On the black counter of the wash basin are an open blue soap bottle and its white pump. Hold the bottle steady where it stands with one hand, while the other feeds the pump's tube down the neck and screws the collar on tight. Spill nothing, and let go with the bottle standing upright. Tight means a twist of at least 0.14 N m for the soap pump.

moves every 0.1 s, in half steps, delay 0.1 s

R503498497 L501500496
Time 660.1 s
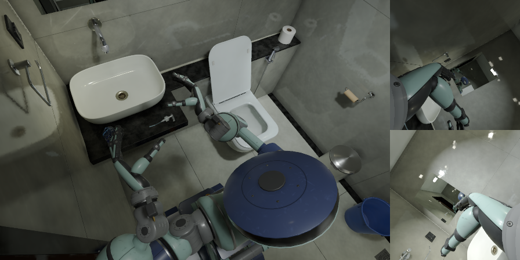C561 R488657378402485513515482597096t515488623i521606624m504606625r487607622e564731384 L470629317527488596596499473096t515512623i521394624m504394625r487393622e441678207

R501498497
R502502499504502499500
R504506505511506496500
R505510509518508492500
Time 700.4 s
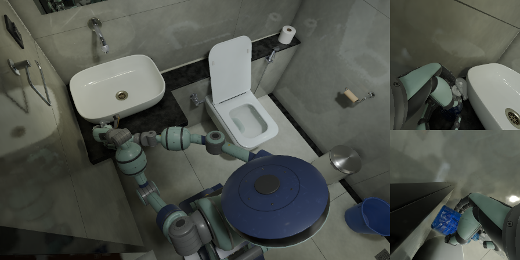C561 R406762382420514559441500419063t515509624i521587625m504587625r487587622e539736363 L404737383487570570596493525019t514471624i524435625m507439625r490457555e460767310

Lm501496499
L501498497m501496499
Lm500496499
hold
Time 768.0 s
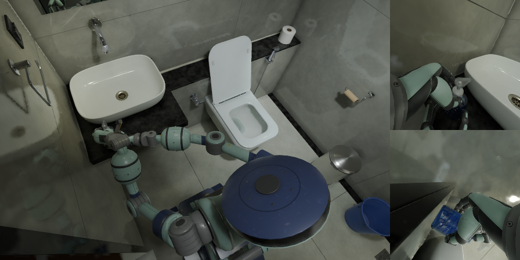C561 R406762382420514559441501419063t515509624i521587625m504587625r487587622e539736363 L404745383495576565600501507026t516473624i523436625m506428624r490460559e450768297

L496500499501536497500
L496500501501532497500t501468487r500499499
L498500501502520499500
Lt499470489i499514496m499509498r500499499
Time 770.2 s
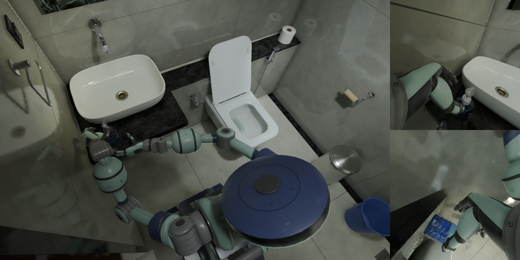C561 R421758372420514559441500419090t515494624i521596627m504600625r488601622e553744374 L403729372511575565598501482055t515488624i524419625m507416625r490460566e440761290

R540484468e521498519 L506466479
R522492483e508490512 L503484489
Re497492503 L501494496
hold
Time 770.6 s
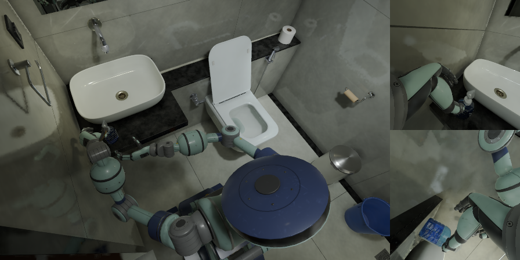C561 R428755366420514559441500419090t515494624i521597627m504600625r488600622e559746378 L404724368511575565598500482054t515488624i524419625m506419625r490460566e438758291

hold
hold
hold
hold
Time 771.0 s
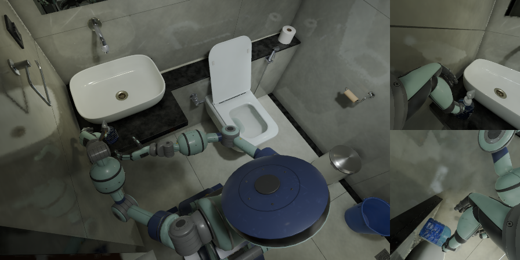C561 R428756367420514559441500419090t515494624i521597627m504600625r488600622e559746378 L404724369511575565598500482054t515488624i524419625m506419625r490460566e438757291

hold
hold
hold
hold
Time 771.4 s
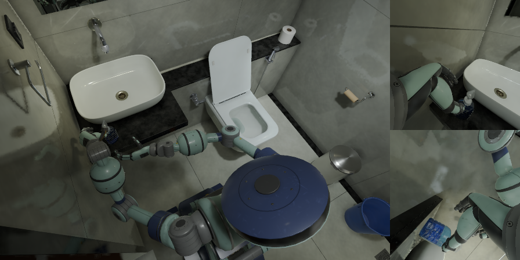C561 R428756367420514559441500419090t515494624i521597627m504600625r488600622e559746378 L404724369511575565598500482054t515488624i524419625m506419625r490460566e438757291

done
